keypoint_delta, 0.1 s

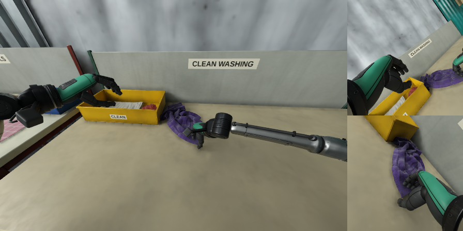R 101 418 379, -2 100 5, -21 -6 98, 42, tips 15 18 124, 21 76 126, 4 75 125, -13 76 122, -28 78 109. L -204 172 358, 47 69 55, -44 72 -54, 27, tips 15 -26 124, 21 -67 126, 4 -67 126, -12 -68 122, -28 -70 109. Base. Head 6 24. Camera 1254, -1 57 82, 100 2 0

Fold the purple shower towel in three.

R500503500501501496499500505t500500501i500500500m500500500r500500500l500500500 L500500500502497502498503497t500501500i500500500m501500500r500500500l500500500 B500500500
